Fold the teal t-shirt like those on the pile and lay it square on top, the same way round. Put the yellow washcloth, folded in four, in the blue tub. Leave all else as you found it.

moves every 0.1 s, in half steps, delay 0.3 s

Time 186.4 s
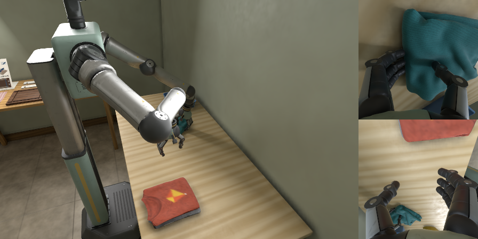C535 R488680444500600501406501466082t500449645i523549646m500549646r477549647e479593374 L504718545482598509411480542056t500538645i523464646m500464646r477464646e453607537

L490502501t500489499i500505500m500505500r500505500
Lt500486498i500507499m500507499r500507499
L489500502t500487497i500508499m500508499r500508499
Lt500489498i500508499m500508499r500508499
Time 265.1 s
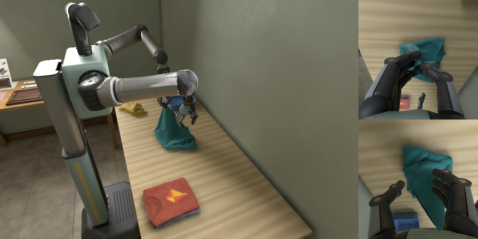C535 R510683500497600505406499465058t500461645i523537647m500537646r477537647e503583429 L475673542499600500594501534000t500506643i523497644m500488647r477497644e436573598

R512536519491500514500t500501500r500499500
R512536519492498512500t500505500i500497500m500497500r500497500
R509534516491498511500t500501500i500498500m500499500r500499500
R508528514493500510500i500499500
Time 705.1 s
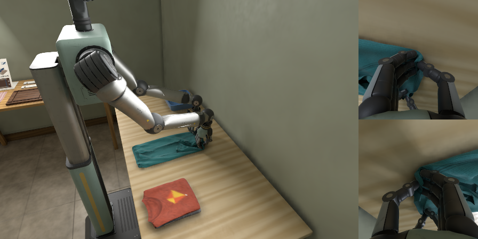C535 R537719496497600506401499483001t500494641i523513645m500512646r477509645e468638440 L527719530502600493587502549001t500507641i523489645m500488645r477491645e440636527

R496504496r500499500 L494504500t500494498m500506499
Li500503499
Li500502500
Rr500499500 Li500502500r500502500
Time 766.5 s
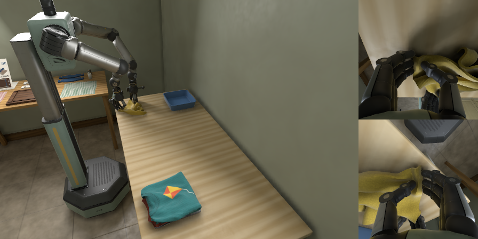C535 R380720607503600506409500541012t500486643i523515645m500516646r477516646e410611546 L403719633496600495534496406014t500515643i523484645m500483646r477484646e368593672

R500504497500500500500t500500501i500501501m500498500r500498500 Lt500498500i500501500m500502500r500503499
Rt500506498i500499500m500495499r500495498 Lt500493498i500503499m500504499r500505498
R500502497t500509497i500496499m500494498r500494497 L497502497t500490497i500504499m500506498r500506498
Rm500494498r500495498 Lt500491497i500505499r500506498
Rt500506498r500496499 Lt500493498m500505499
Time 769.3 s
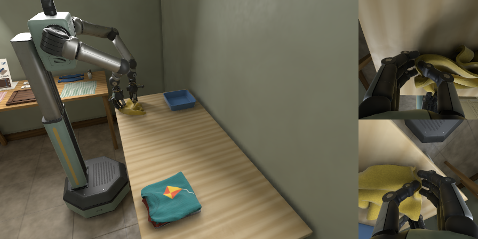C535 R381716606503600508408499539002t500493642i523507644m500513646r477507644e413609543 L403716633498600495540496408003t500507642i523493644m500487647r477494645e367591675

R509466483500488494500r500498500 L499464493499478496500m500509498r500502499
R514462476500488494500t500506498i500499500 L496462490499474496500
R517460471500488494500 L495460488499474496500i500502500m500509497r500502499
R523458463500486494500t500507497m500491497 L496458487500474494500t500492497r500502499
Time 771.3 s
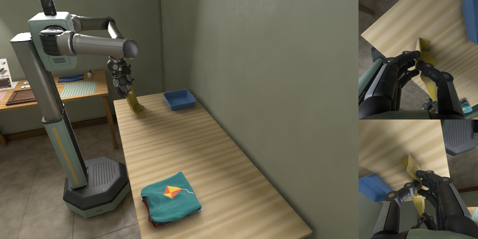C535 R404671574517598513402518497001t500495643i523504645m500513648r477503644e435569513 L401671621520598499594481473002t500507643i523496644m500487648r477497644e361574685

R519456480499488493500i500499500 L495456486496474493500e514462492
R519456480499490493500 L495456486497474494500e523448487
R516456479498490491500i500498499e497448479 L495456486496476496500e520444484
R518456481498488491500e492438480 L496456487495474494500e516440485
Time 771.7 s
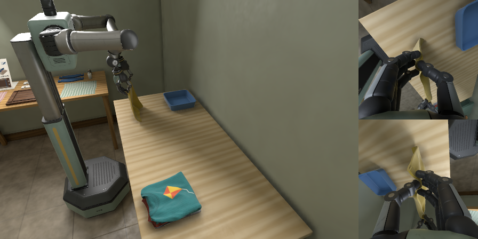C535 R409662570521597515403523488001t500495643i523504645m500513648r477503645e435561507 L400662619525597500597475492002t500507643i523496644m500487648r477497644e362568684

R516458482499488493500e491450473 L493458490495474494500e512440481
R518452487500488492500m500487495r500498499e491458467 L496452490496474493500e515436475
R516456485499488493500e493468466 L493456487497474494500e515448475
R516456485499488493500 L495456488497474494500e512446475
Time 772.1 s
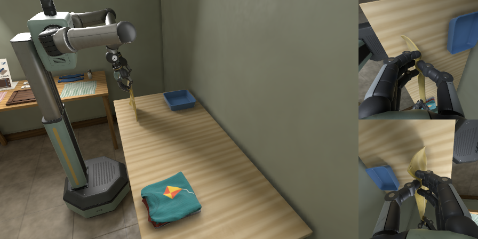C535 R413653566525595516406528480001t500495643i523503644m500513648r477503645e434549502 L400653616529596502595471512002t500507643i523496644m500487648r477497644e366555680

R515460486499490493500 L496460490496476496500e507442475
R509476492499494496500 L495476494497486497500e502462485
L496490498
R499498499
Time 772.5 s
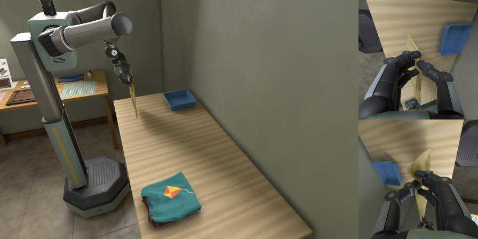C535 R417643563529594518410533471001t500495643i523503644m500513648r477503645e432542496 L399643614533594505589467531002t500507643i523496644m500487648r477496645e369542674

R499500499
hold
hold
hold
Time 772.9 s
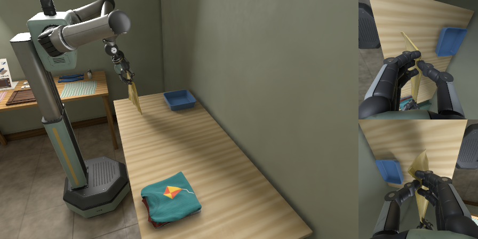C535 R418641563529594518411534469001t500495643i523502644m500513648r477503645e431541495 L399641613534594506588466535002t500507643i523496644m500487648r477496645e369540673

hold
hold
hold
hold
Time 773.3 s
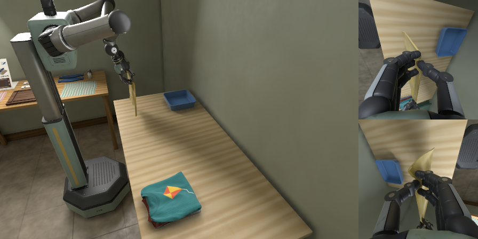C535 R418641563530594518411534469001t500495643i523502644m500513648r477503645e431541495 L399641613534594506588466535002t500507643i523496644m500487648r477496645e369540673

hold
hold
hold
hold
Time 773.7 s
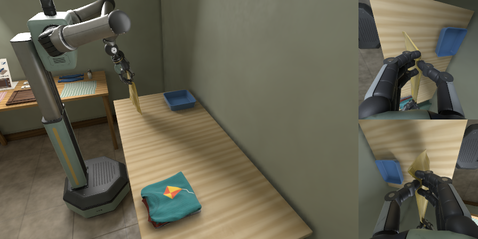C535 R418641563530594518411534469001t500495643i523502644m500513648r477503645e431541495 L399641613534594506588466535002t500507643i523496644m500487648r477496645e369540673

hold
hold
hold
hold
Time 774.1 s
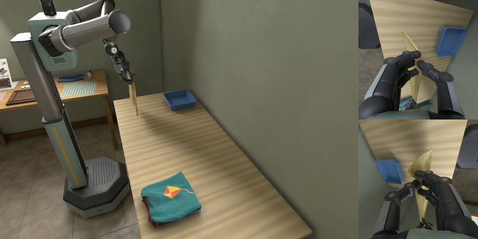C535 R418641563530594518411534469001t500495643i523502644m500513648r477503645e431541495 L399641613534594506588466535002t500507643i523496644m500487648r477496645e369540673

hold
hold
hold
hold
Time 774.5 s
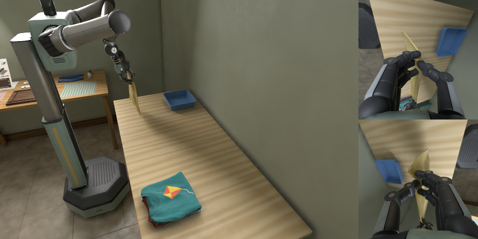C535 R418641563530594518411534469001t500495643i523502644m500513648r477503645e431541495 L399641613534594506588466535002t500507643i523496644m500487648r477496645e369540673

hold
hold
hold
hold
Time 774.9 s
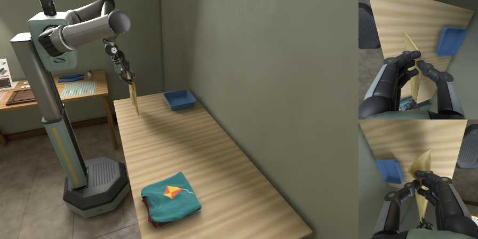C535 R418641563530594518411534469001t500495643i523502644m500513648r477503645e431541495 L399641613534594506588466535002t500507643i523496644m500487648r477496645e369540673

hold
hold
hold
hold
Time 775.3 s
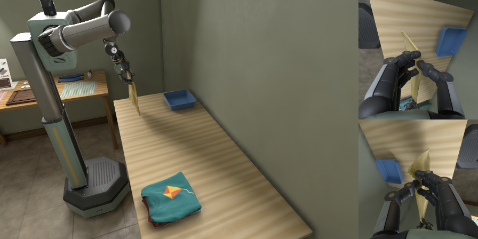C535 R418641563530594518411534469001t500495643i523502644m500513648r477503645e431541495 L399641613534594506588466535002t500507643i523496644m500487648r477496645e369540673

hold
hold
hold
hold
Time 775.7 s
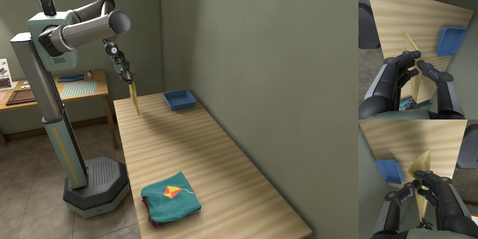C535 R418641563530594518411534469001t500495643i523502644m500513648r477503645e431541495 L399641613534594506588466535002t500507643i523496644m500487648r477496645e369540673

hold
hold
hold
hold
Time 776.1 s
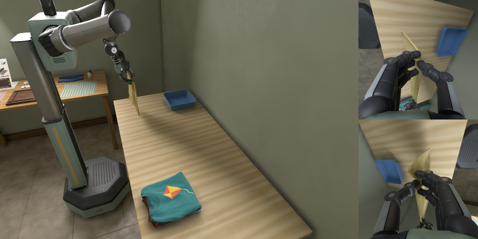C535 R418641563530594518411534469001t500495643i523502644m500513648r477503645e431541495 L399641613534594506588466535002t500507643i523496644m500487648r477496645e369540673

hold
hold
R486510497 L486512497
R475522493 L476522492
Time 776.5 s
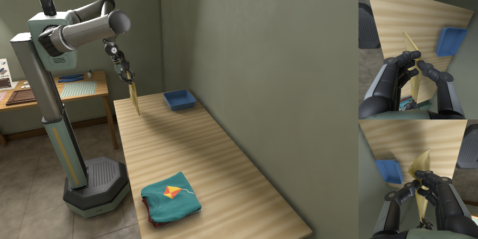C535 R418641563530594518411534469001t500495643i523502644m500513648r477503645e431541495 L399641613534594506588466535002t500507643i523496644m500487648r477496645e369540673

R473528492 L475528491
R479528495499502499500 L481528491
R486530497 L486530494
R492530500 L493532498
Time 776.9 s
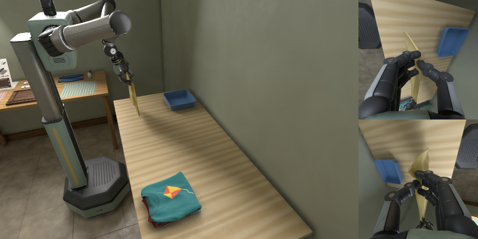C535 R415644562530594518411534470001t500495643i523502644m500513648r477503645e432544498 L397644612534594506588466535002t500507643i523496644m500487648r477496645e372543671

R500532500 L501532501
R507532502500500503500 L508530503499500501500
R515532505498500504500 L514532506498500504500
R524532508498500504500 L521534508498500504500
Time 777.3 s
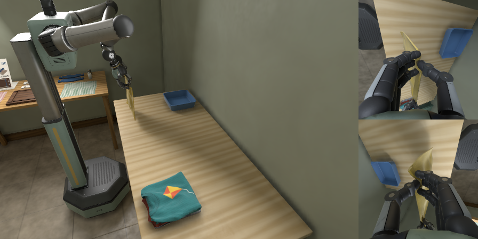C535 R413651562530594517411534470001t500495643i523502644m500513648r477503645e434549502 L395651611534594506588466534002t500507643i523496644m500487648r477496645e374549670

R527534508498500504500 L526534511498500504500
R528534510498500504500e501522486 L528534512498500504500e492520512
R528532510498500504500 L528532512497500503500
R528532510498500504500 L529532511497500503500
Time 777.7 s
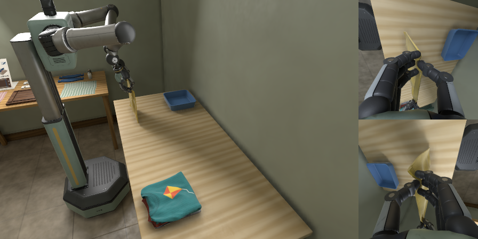C535 R417658563527595516410531470001t500495643i523502644m500513648r477503645e435556499 L399658613531595505589469535002t500507643i523496644m500487648r477496645e373556673

R529534511498500504500 L529532511498500504500
R532534511498500504500 L531532513
R535534511498500504500 L533534513498502504500
R535532511500498506500 L536534516498500504500
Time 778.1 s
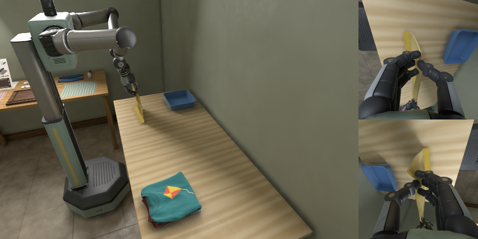C535 R424666566524596515409528469001t500495643i523502644m500513648r477503645e435560498 L406666615528596503590473535002t500507643i523496644m500487648r477496645e372560675

R533532513 L535532514498500504500
R535532514500500503500 L535532514498500504500
R533532513498500504500 L532532514
R533530513498500504500e502512517 L533530513497500503500
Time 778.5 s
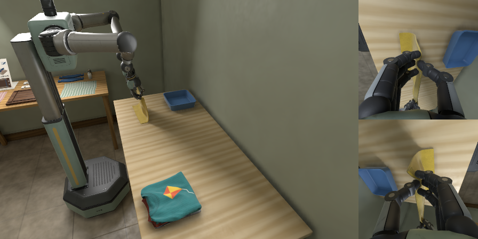C535 R432673568520597514408524468001t500495643i523502644m500513648r477503645e435565498 L413674618525597502591476535002t500507643i523496644m500487648r477496645e373565675

R532528511 L531530513
R532528511499500501500 L531528513499500501500
R528528510 L529528511
R528526510501500501500 L531526513501500501500
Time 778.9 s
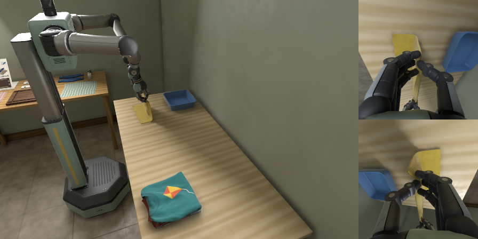C535 R439681571517598513408521468001t500495643i523502644m500513648r477503645e435569501 L421681621522598501591479535002t500507643i523496644m500487648r477496645e374569673

R529526511501500501500 L529526511
R529526508 L528524510499500501500
R528524510499500501500 L526524511
R526524511 L526524511
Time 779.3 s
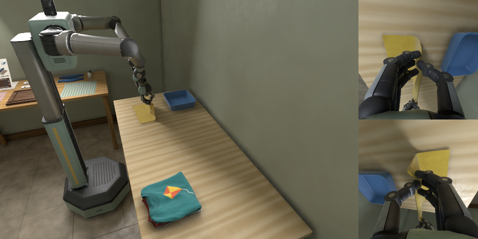C535 R446687574516598513407519468001t500495643i523502644m500513648r477503645e435573504 L428687624520598501592481535002t500507643i523496644m500487648r477496645e376573670

R526524511 L526524511500500500500
R525520509500500500500 L525520509499500501500
R515512505 L515512505
Le507498490
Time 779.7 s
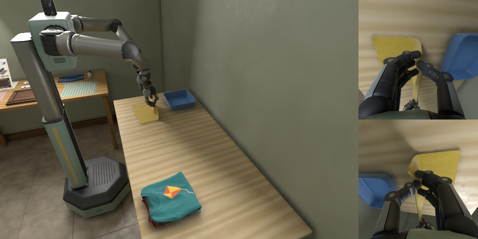C535 R452693576515598512407518467001t500495643i523502644m500513648r477503645e435577509 L434693626520598500592482535002t500507643i523496644m500487648r477496645e378577667

hold
R499496499500500500500 L497496500
hold
hold
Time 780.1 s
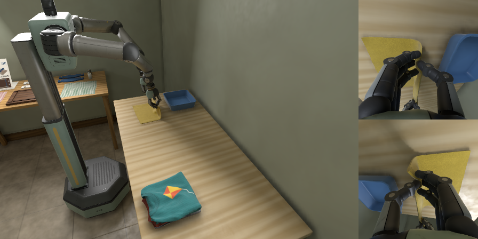C535 R455696577515598512407518467001t500495643i523502644m500513648r477503645e434578510 L437696627519598499592483535002t500507643i523496644m500487648r477496645e379578665

hold
hold
R486496494503500494500 L486494494503500494500
R473492492505502487500 L474490489506500489500
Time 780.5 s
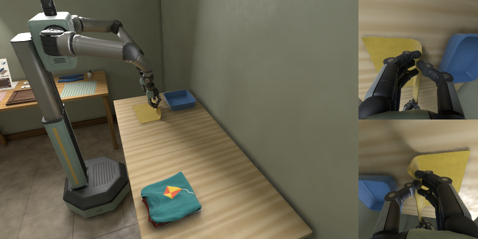C535 R456695577514598512407518467001t500495643i523502644m500513648r477503645e434578510 L437696627519598499592483535002t500507643i523496644m500487648r477496645e379578665

R469492490506502486500 L467492487506498486500
R469494490506500486500 L465494486505498485500
R468498489506500486500 L465498486505498485500
R468500489506502486500e501502483 L467500487506498486500
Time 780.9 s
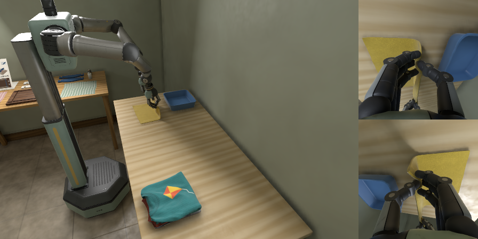C535 R452695577520597514408523468001t500495643i523502644m500513648r477503645e434578507 L434695625524597502591477535002t500507643i523496644m500487648r477496645e377577668

R467504487506502486500e499506490 L464506484506500486500
R465508486506500483500e498516489 L462510483506500483500e487530507
R464518484506500483500e494536481 L460516483506498483500e480544511
R462524486506502483500e490548477 L458522484506498483500e481546506
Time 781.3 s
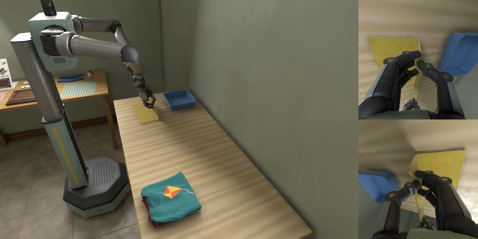C535 R446695574530594518411534470001t500495643i523502644m500513648r477503645e434579503 L428695623534594506587466534002t500507643i523496644m500487648r477496645e375579670

R465526486506502483500e488546481 L460526486506498483500
R468524486506502483500e487544482 L462526486505498485500t500491496e486542499
R472522488505500487500e487542480 L468522489505500487500e480542505
R474522489503500492500e489532488 L472520490505500490500e484534501
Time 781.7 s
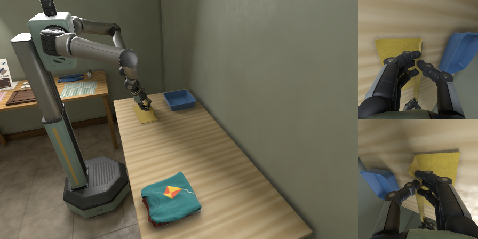C535 R439699572541589522415546473001t500495644i523502644m500513648r477503645e432587499 L419699619545588511582454533002t500507643i523496644m500487648r477496645e372588671

R476518492503500492500e492522497 L475518493503498492500
R478518493503500492500e492522500 L476518492503498492500
R479518492503502492500e493522501 L476518492503500492500
R482518492503502492500e494518505 L479516492503500492500
